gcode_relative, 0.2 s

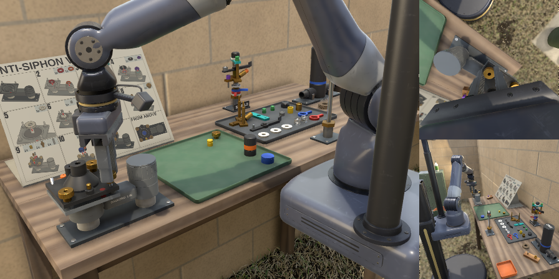R 289 473 125, 1 0 -100, -78 63 -1, 24. Base. Camera -346 723 443, 74 -56 -37, -62 -79 -4

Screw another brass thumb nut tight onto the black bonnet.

G91 G1 X0.0 Y-0.2 Z-2.4 A0.0 B0.0 C0.0 S13.8
